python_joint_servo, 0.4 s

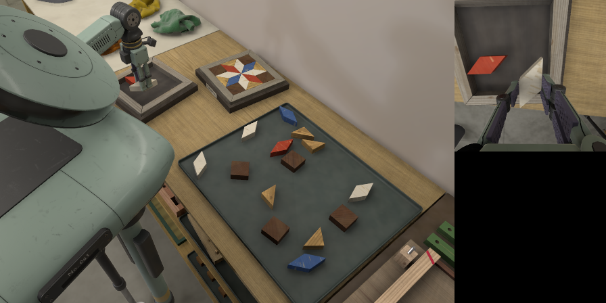R joints -92 104 76 96 74 102 5, 599 337 104, 0 -1 -100, -21 -98 1, 38. Torso joints 610. Base. Camera -64 -473 882, 54 36 -76, 55 -83 -1
arm.servo_j([-1.607, 1.815, 1.324, 1.669, 1.287, 1.782, 0.089])
arm.gripper.move(0.038)
torso.move(0.610)
base.move(0.000, 0.000, 0.000)

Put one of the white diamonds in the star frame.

arm.servo_j([-1.575, 1.791, 1.384, 1.488, 1.367, 1.768, 0.231])
arm.gripper.move(0.029)
